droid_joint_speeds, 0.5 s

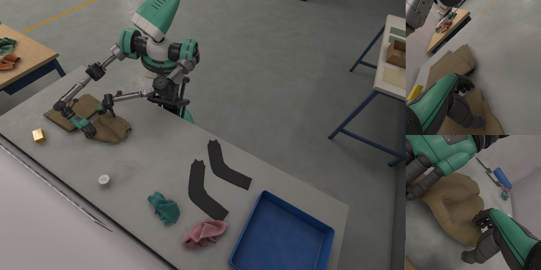R joints 65 39 -38 47 93 -85 -95, 609 -319 33, 16 6 -99, 5 100 7, 72, tips 15 3 124, 21 90 125, 4 90 125, -13 91 122, -27 92 108. L joints 82 -19 -89 45 101 -60 -50, 429 -272 23, 2 5 -100, 28 96 5, 73, tips 15 -3 124, 21 -90 126, 4 -91 125, -12 -91 121, -28 -93 108. Torso joints 240. Base. Camera 1208 531 1161, -56 -9 -82, -23 97 5

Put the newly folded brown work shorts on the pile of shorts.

[0.00, -0.01, 0.00, -0.03, 0.00, 0.01, -0.02, 0.24, 0.000, 0.000, 0.000, 0.000, 0.000, 0.000, 0.000, 0.000, 0.000, 0.000, 0.000, 0.000, 0.000, 0.000, 0.000, -0.02, -0.01, 0.00, -0.02, 0.00, 0.00, -0.02, 0.24, 0.000, 0.000, 0.000, 0.000, 0.000, 0.000, 0.000, 0.000, 0.000, 0.000, 0.000, 0.000, 0.000, 0.000, 0.000, 0.000, 0.000, 0.000, 0.000]
